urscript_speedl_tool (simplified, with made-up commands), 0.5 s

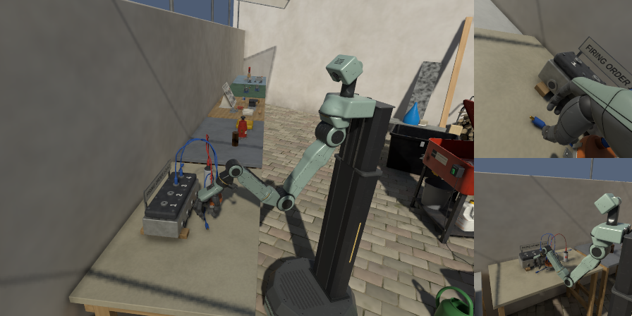R -106 795 1115, 0 100 0, -98 0 -19, 35, tips 19 28 149, 31 81 150, 8 84 150, -13 49 80. Base. Camera 870, 2 40 91, 100 -4 0

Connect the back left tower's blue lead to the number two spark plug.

speedl(in_tool([-0.007, 0.014, 0.006, 0.00, 0.00, -0.02]), a=5)
rq_move(200)
set_thumb([0.000, 0.007, -0.002])
set_index([-0.001, -0.005, -0.001])
set_middle([0.000, -0.004, -0.001])
set_ring([0.000, 0.000, 0.000])
set_base([0.000, 0.000, 0.000])
